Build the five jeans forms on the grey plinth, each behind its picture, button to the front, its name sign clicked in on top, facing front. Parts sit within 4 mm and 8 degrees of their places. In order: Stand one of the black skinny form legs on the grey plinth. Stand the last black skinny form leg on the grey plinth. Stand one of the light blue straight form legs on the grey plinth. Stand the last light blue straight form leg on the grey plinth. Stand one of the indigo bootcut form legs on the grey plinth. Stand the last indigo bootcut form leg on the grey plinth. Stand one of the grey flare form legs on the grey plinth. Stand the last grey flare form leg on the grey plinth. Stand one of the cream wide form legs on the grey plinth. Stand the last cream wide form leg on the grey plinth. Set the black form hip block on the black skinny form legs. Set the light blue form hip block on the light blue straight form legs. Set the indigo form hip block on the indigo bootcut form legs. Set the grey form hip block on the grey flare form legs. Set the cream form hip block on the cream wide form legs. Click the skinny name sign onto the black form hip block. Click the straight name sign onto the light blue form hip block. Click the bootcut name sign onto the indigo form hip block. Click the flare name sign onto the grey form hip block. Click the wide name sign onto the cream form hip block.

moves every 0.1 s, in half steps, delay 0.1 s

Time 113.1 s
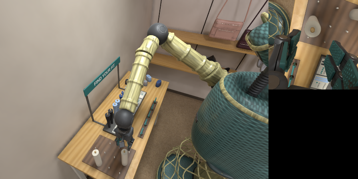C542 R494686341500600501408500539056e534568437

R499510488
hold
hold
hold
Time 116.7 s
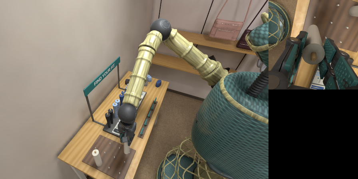C542 R498678348499600500408499539033e539563443

R537496605e546486590
R537504605e546490590
R537506605e548494588
R535508605e552496587
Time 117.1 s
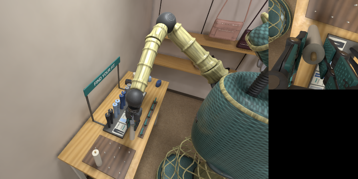C542 R507677373499600500408500539033e552559468

R535508605e556502586
R533508605e560504587
R531508606e564508586
R527508607e567510584
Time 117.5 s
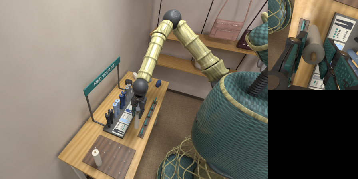C542 R515679396500600500408500539033e565560487

R521508608e571514581
R517508609e572518578
R512508610e574522576
R505506609e573526572
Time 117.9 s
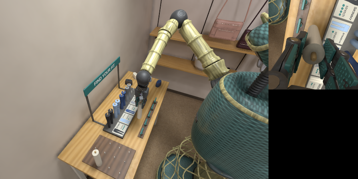C542 R519681419500600499408500539033e582564504

R499506611e572528566
R496508611e568530559
R491508610e567530553
R487508609e564532548
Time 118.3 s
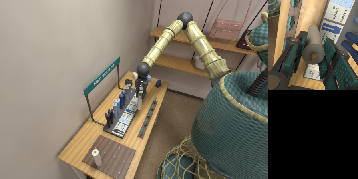C542 R520682440500600499408500539033e594569515

R485506610e558532543
R483506610e553530538
R483508610e548528531
R481508611e543530528
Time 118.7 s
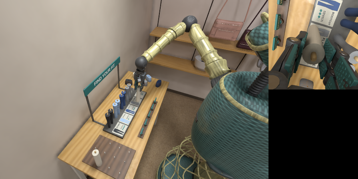C542 R517684467500600499408500539033e610578526

R479506609e538530524
R474508608e527526519
R463510604e508520510
R452512592e491518504
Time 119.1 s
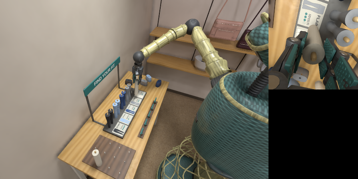C542 R512686490500600499408501539033e616584530

R450512564e475512497
R454510534e468506493
R470502513
R488500503
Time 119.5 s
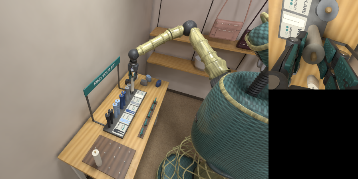C542 R503689500501600500408501539033e611586530

hold
hold
R500502500
R500506500
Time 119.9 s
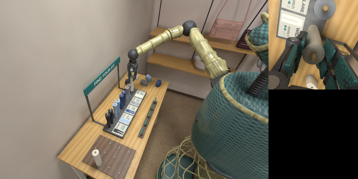C542 R503689500500600500408500539033e611586530

R500514498
R502520498
R502528498
R500530498
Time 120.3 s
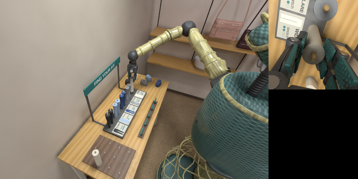C542 R503692500500600500408500539033e610587530

R500530498
R500524498
R500516498e497512503
R500510498
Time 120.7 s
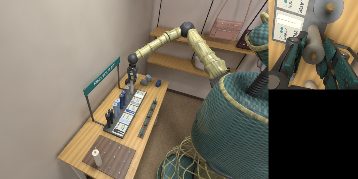C542 R503699500500600500408500539033e608589530

hold
hold
R500498498
hold
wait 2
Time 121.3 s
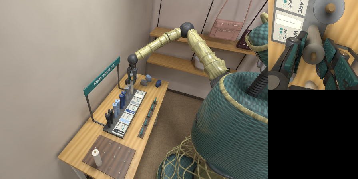C542 R503699500500600500408500539033e607590530

R500500498500500500523
hold
hold
R500498500
R500490500
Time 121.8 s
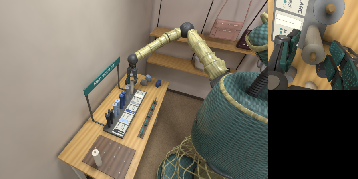C542 R503700500500600500408500539056e607590530

R502468500
R501440494
R497416484e517470494
R490410465e506466489
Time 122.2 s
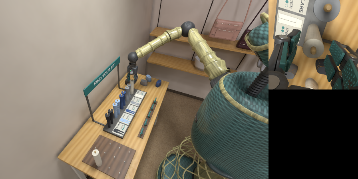C542 R503691499500600500408500539056e610585529

R483426438e483462479
R475448415e461462470
R470472400e445468465
R471490394e436474461
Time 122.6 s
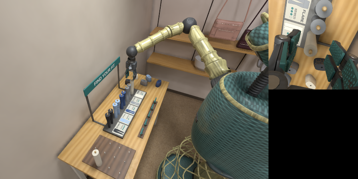C542 R499677488500600500408500539056e606579525

R471500394e431478458
R469504394e431480454
R468506392e430482452
R470506392e430486450
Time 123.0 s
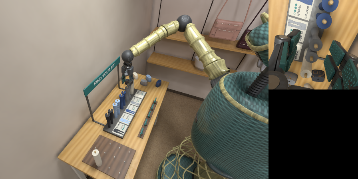C542 R493676466500600500408500539056e592574516

R471504394e431486447
R469506396e432488443
R469506394e432492439
R469504394e433494439
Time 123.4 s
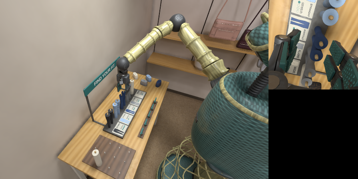C542 R485678440500600500408500539056e572570501

R471504394e435496434
R471506394e438496432
R471506394e440500429
R469504394e442502429
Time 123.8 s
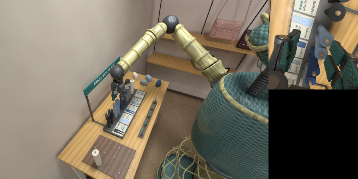C542 R478679417500600500408500539056e558569486

R469506394e443504426
R471506394e445506424
R471506396e449508423
R471506396e452512420
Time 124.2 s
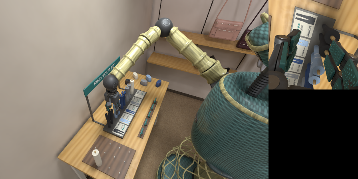C542 R471680394501600500408500539056e545570469

R471508394e454514418
R469510394e455518416
R469512394e457522415
R471516396e461524414
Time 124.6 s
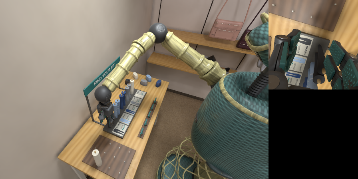C542 R464682371501600500408500539056e535575450

R472516398e463526414
R471518396e465534413
R470520398
R474520407
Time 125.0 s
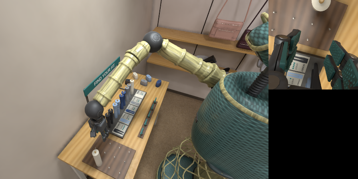C542 R458685352501600500408501539056e528579436

R480514429
R488510454
R494504481e495512487
hold
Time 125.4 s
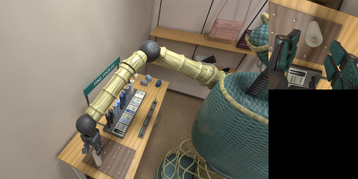C542 R453689335501600500408500539056e524586421

hold
hold
R500516498
R500534500
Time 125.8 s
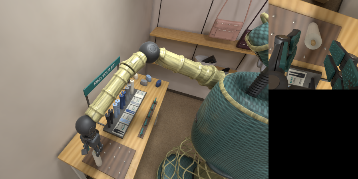C542 R453689335500600500408500539056e524586421

R500548500
R500550500
R502544500e491526498
R500530500e495520503
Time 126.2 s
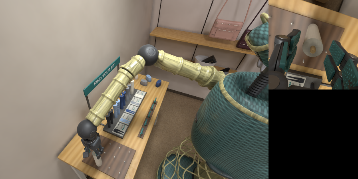C542 R453699335500600500408500539056e522592420

R500516500
hold
hold
R500500500500500500460
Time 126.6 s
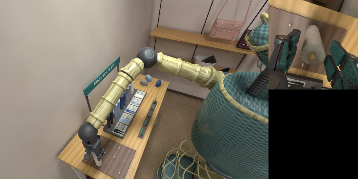C542 R453702335500600500408500539056e521593419

R500500502500500500460
R500500502500500500461
hold
hold
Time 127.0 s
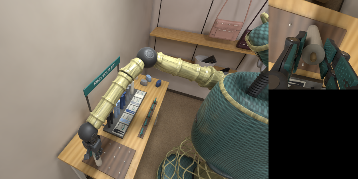C542 R453702335500600500408500539034e521593420

hold
hold
hold
R500474500
R500444500
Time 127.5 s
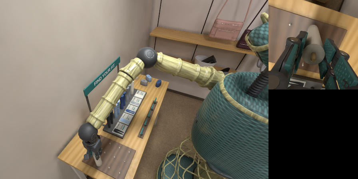C542 R453702335500600500408500539033e521593420

R503416505e516456517
R509402514e520448526
R519408539e527442547
R528424563e533440567
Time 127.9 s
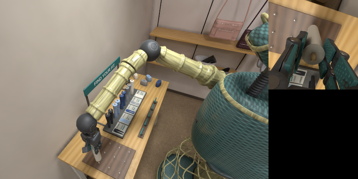C542 R455682339500600500408500539033e526580426

R539448584e536448582
R543466595e538456590
R544482599e538466592
R544490601e540472592
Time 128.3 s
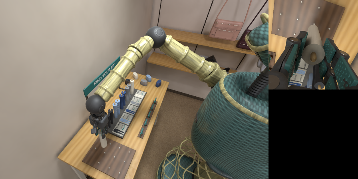C542 R464673358499600500408499539033e535570444

R546496600e544476589
R546494600e546478588
R546494600e549480585
R546494598e553484585
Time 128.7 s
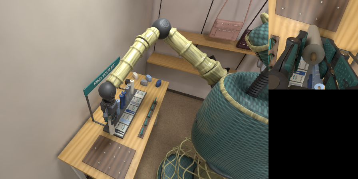C542 R473672377500600500408500539033e543566459

R546494598e555488584
R546494600e559490581
R546494600e563492581
R546496598e564496578
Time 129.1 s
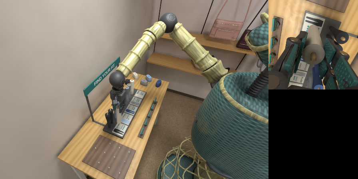C542 R485671401500600500408500539033e559563481

R544494601e568498577
R546494598e569502575
R546496598e573504574
R546494598e577506571
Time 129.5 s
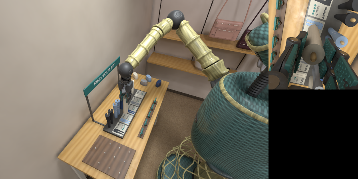C542 R495670422500600500408500539033e575563498

R546494600e580510568
R546494600e584514566
R546496598e583518562
R544494599e586520559
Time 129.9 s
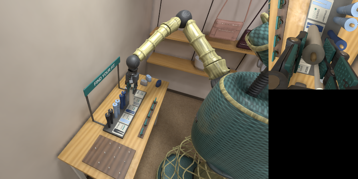C542 R504669441500600499408500539033e588565509

R546494598e588522557
R546492598e589526552
R544494599e591530550
R544494601e590536546
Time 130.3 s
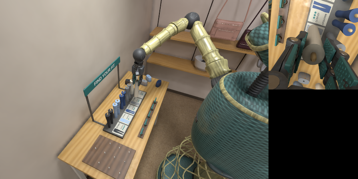C542 R515668465500600499408500539033e613572524

R542496601e587538541
R536502601e581542536
R522514602e562544530
R504526602e540540522
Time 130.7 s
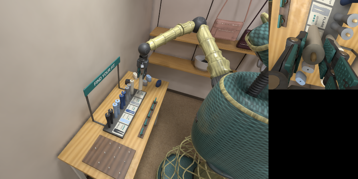C542 R523669487500600499408500539033e631582532

R477544591
R458558579
R440562564
R438562552e440514495
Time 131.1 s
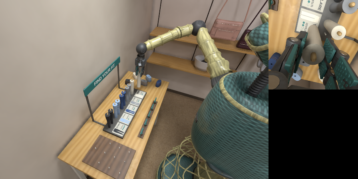C542 R516680504501600499408501539033e627586533

R445552537e446514495
R458538523e458512495
R476518511
hold
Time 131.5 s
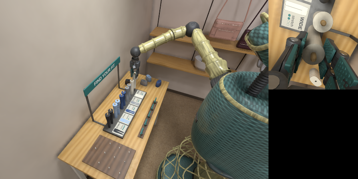C542 R508689510501600499408501539033e618589533

hold
hold
hold
hold
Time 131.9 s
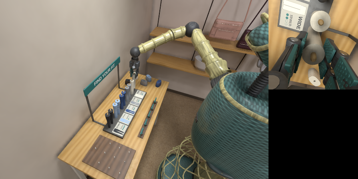C542 R507689510500600500408500539033e618589533

R499498496
hold
hold
hold
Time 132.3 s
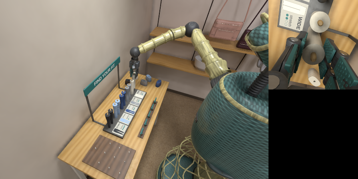C542 R507689510500600500408500539033e618589532

R499502496
R498506492
R498514492
R499522496
R500528498
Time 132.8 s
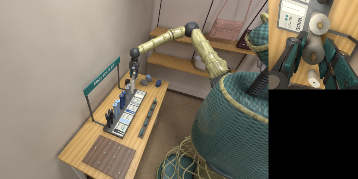C542 R507691509500600500408500539033e616589532

R500530498
R500530498
R500526498
R502518498
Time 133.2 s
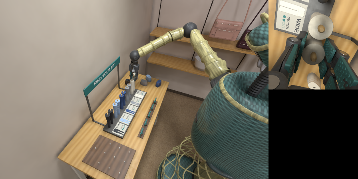C542 R507698509500600500408500539033e614591532

R502510498
hold
hold
R500498498
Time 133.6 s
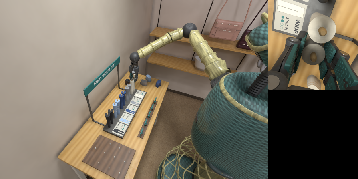C542 R507699509500600500408500539034e614591532

hold
hold
hold
R500500498500500500521
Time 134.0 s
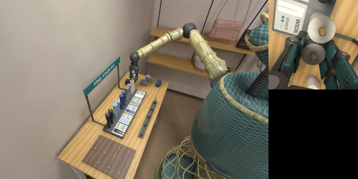C542 R507699509500600500408500539035e614591532

hold
hold
R500498500
R500488500
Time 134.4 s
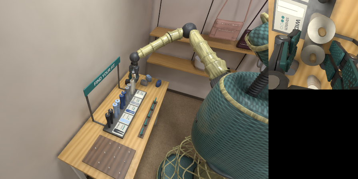C542 R507700509500600500408500539056e613591532

R502468500
R502442500500504500500
R500416502500518500500e524474497
R497408513500530500500e526472496
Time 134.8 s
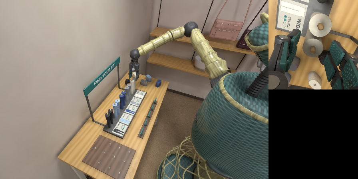C542 R507688509500600500410500544056e617587532

R495428532500538500500e518478496
R493462551500542500512e510488498
R489500574500550498500e500504502
R488530585500556498500
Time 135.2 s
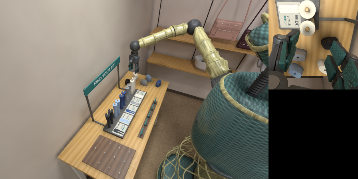C542 R506679520500600500429500571068e620585531

R488554586500560500500
R489570580502562502500
R491580570502564502500e472532504
R491586561502564500500
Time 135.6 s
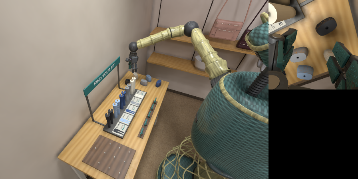C542 R503693538500600500468500595068e615590532

R487592554500564500500
R479594537500560502500
R469594509502556502500e438534489
R464582485502546502500e437532485
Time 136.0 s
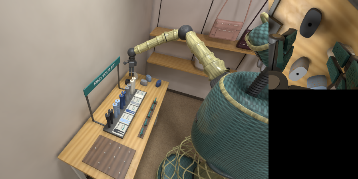C542 R500710546500600499508501600068e607595531

R467562470502526502500e448524485
R478538472500510502500
R488514484
hold
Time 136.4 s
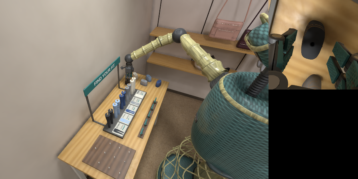C542 R494722542500600500526500597068e595601529

hold
hold
R502514498
R502530500
R502542500
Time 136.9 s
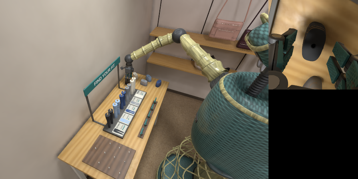C542 R494725542500600500526500597068e594602529

R500544500
R500538498
R502528498
R502514498
